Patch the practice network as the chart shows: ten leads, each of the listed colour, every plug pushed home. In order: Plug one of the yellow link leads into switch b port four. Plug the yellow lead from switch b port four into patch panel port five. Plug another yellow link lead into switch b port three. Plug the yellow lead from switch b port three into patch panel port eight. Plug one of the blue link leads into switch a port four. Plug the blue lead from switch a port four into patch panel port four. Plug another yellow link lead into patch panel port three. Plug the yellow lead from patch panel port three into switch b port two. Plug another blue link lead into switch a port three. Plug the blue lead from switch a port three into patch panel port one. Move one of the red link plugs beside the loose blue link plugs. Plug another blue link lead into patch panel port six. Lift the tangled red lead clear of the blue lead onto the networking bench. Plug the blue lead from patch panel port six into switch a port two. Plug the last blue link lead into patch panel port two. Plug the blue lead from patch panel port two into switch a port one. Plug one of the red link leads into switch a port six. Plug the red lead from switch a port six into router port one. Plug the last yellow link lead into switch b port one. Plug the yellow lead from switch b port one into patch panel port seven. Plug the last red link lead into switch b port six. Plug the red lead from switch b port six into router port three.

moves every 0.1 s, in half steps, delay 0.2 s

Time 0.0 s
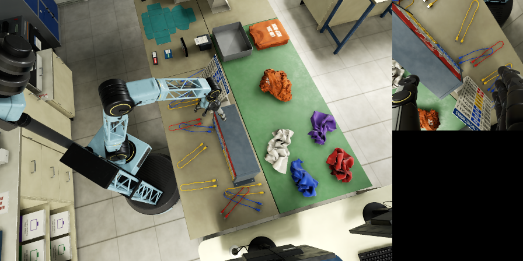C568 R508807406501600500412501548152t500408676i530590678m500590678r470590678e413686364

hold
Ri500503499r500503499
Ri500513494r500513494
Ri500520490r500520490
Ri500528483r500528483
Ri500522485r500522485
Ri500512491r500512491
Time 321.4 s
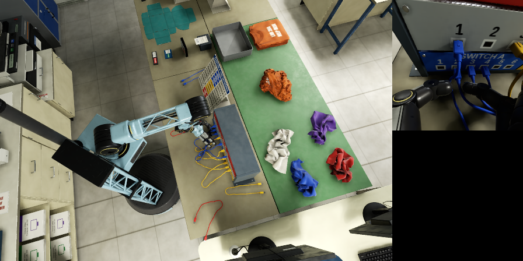C568 R510905414580560507514493401015t500479658i530625657m500518660r470623659e489757387

Rt500499501m500499500
Rt500502498i500497503m500492496r500500499
Rt500500501i500499500m500499500r500502498
R503500501t500501500m500497499
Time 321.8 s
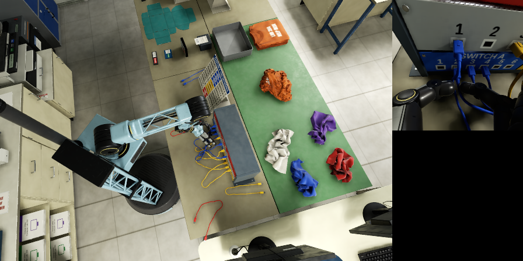C568 R510906414580560507514493401007t500483657i530625657m500514660r470622659e489757387

R508500503t500500502i500501499m500502501r500505496
R513500505r500506495
R518502505i500504496m500502501
R520502504i500505495r500501499
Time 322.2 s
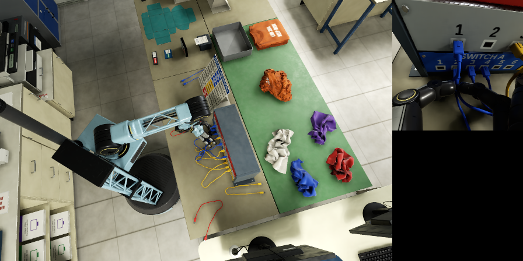C568 R511905414580560507514493401004t500485657i530621660m500512659r470621660e489757387

R524502504t500500502i500505495
R525504506i500506494
R524504504t500498502i500502498m500498499
Rt500500501i500498502m500494497r500499501
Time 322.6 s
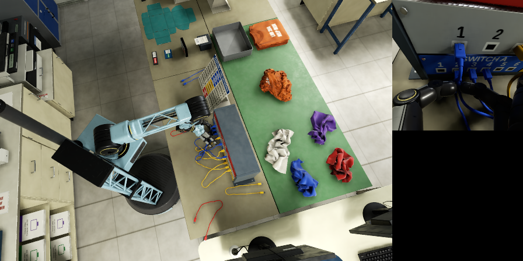C568 R512906415580560507513493401005t500486656i530624658m500514660r470624658e489756387

Rt500502499i500493506m500490495r500495504
Rt500504499i500490509m500488494r500491507
Rt500504499m500488494r500492507
Ri500492506r500492506
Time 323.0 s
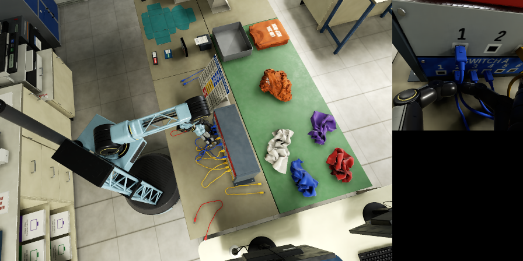C568 R514906416580559506513493401003t500487655i530622659m500513659r470620661e489757387

Rt500503500i500492506m500490496r500492505
Ri500492506m500491496r500492505
Rt500502500i500492506m500492496r500492505
Rt500502501m500493497r500492505
